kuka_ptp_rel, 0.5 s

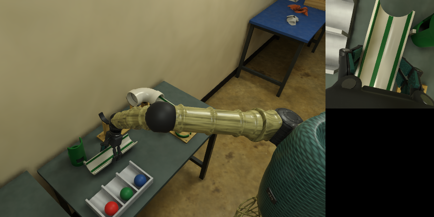R joints 105 0 -42 87 -92 53 60, 793 -527 59, 26 19 -95, 58 -82 0, 88. Torso joints 744. Base. Camera 733 379 1262, -17 -70 -69, -98 20 5

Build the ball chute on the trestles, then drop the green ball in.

PTP_REL {A1 3.07, A2 -1.18, A3 -1.71, A4 1.74, A5 -2.07, A6 1.87, A7 1.50}
GRIP(78.1)
